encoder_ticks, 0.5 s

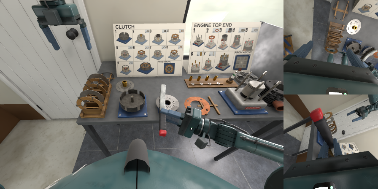R joints 10 68 -49 129 12 14 -45, 353 -93 74, 44 90 -2, 15 -6 99, 17. L joints 124 34 -111 70 116 -98 33, 535 243 266, 0 0 -100, 0 -100 0, 110. Torso joints 325. Base. Camera 110 -2 434, 70 -2 -72, -3 -100 0
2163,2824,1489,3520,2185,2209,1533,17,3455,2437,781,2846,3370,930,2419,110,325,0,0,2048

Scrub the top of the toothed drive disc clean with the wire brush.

2141,2924,1544,3446,2173,2348,1643,0,3455,2435,781,2843,3370,930,2418,110,324,0,0,2048
